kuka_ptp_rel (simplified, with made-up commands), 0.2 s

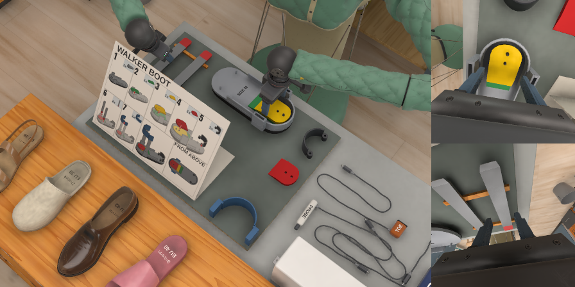R joints 112 57 -115 116 -60 90 -118, 604 -279 72, -42 7 -91, -15 -99 0, 48. L joints 106 46 -101 127 99 -83 -19, 595 119 98, 0 0 -100, 99 -15 0, 78. Torso joints 553. Camera 1565 443 1673, -42 -22 -88, -51 86 2

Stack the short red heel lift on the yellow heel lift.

R: PTP_REL {A1 -0.04, A2 -0.06, A3 -0.01, A4 -0.09, A5 0.01, A6 0.00, A7 -0.04}
L: PTP_REL {A1 2.03, A2 0.77, A3 -0.49, A4 -3.10, A5 1.07, A6 -3.74, A7 -4.04}
L: GRIP(86.0)
